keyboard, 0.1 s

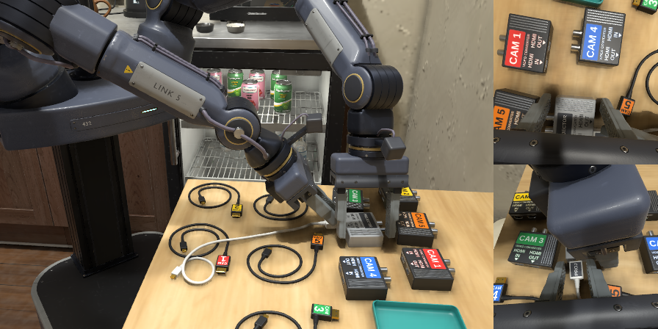R 140 415 650, 69 72 1, 3 0 -100, 29. L 190 420 604, 0 96 -28, -100 0 -2, 67. Camera 1189, 0 45 89, 100 0 0

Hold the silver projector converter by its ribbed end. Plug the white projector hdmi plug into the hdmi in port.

R> a9 r16 s1 z15 L> r16 w2 z10
